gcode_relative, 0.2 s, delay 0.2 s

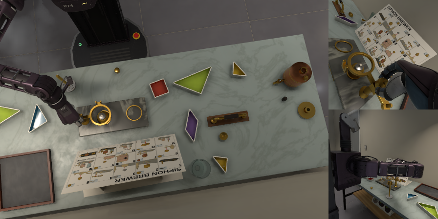R 532 -71 134, -1 0 -100, 91 41 -1, 19, tips 13 25 104, 20 55 105, 5 57 104, -9 36 47, -18 35 43. Base. Camera 760 233 1266, -17 3 -98, 16 99 0

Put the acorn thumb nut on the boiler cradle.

G91 G1 X0.6 Y0.7 Z-0.4 A-0.2 B0.1 C-23.2 S4.0
M100 (thumb) -0.7 -1.4 0.9
